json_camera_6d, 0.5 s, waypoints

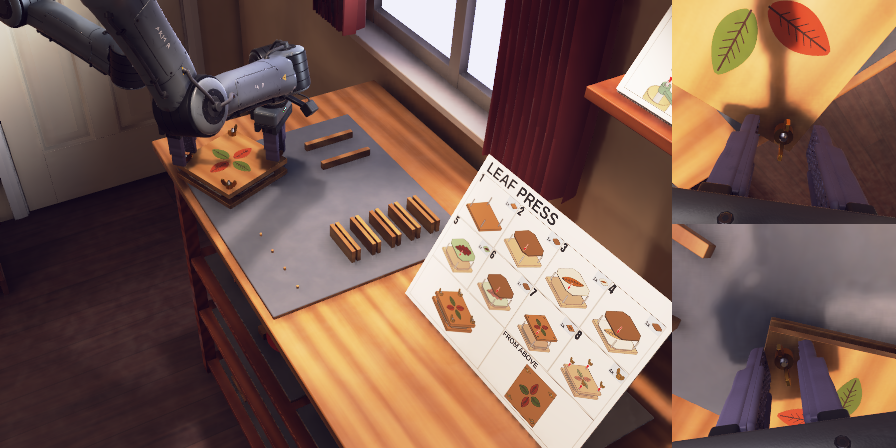R -129 -157 1648, 0 76 65, -30 62 -72, 26. L -322 -150 1638, -1 76 65, -30 62 -73, 41. Base. Camera 1024, 1 -76 -65
{"right": {"position": [-0.129, -0.157, 1.648], "rotation": [0.954, 0.196, -0.226, -0.299, 0.621, -0.725], "gripper": 0.026}, "left": {"position": [-0.322, -0.150, 1.638], "rotation": [0.955, 0.199, -0.218, -0.296, 0.620, -0.727], "gripper": 0.041}, "base": [0.000, 0.000, 0.000]}

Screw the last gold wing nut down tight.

{"right": {"position": [-0.129, -0.157, 1.648], "rotation": [0.952, 0.201, -0.232, -0.307, 0.619, -0.723], "gripper": 0.000}, "left": {"position": [-0.321, -0.150, 1.638], "rotation": [0.953, 0.205, -0.224, -0.304, 0.618, -0.725], "gripper": 0.000}, "base": [0.000, 0.000, 0.000]}
